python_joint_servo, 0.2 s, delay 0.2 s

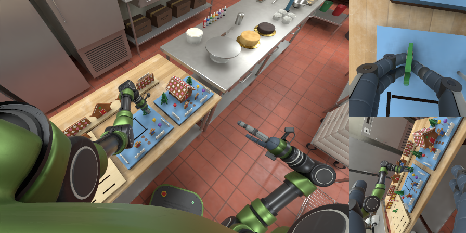R joints 38 -12 129 112 -101 92, 417 -191 1247, 57 74 -36, 22 -56 -80, 126, tips 0 -75 146, 12 74 147, -12 74 147. L joints 23 27 57 31 -106 38, 592 360 909, 20 -3 -98, -46 -89 -7, 1, tips 0 11 145, 12 -8 146, -12 -8 146. Torso joints 783. Base. Camera 99 18 1773, 49 13 -86, 26 -97 0
right.servo_j([0.668, -0.203, 2.244, 1.954, -1.771, 1.606])
right.gripper.move(0.126)
right.move_thumb(0.000, -0.075, 0.146)
right.move_index(0.012, 0.074, 0.147)
right.move_middle(-0.012, 0.074, 0.147)
left.servo_j([0.397, 0.466, 1.000, 0.539, -1.845, 0.666])
left.gripper.move(0.001)
left.move_thumb(0.000, 0.011, 0.145)
left.move_index(0.012, -0.008, 0.146)
left.move_middle(-0.012, -0.008, 0.146)
torso.move(0.783)
base.move(0.000, 0.000, 0.000)

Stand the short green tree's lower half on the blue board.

left.servo_j([0.397, 0.474, 0.963, 0.535, -1.820, 0.651])
left.gripper.move(0.000)
left.move_thumb(0.000, -0.001, 0.140)
left.move_index(0.012, 0.003, 0.141)
left.move_middle(-0.012, 0.005, 0.141)
